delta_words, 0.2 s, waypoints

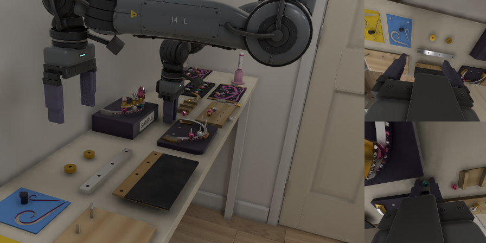R -7 412 1017, 0 100 0, 33 0 94, 25. L -197 256 648, 0 100 0, 33 0 94, 94. Base. Camera 1247, 3 38 92, 100 -8 0

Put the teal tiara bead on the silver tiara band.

R right 0 close 25
